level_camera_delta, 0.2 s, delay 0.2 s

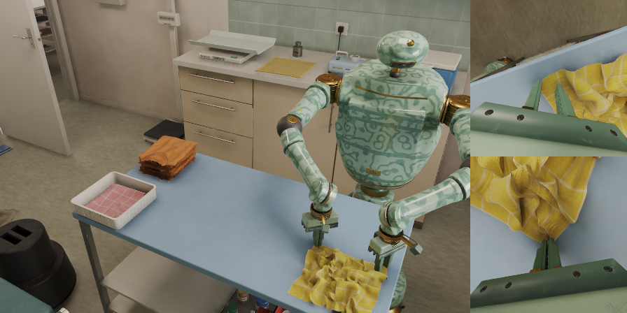R 265 988 1041, 1 100 -1, -98 1 -22, 2. L 449 983 926, 0 100 0, -88 0 -47, 27. Base. Camera 1001, -1 52 85, 100 2 0

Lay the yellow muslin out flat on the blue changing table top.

R500504500500500500499 L500507500 B500500500
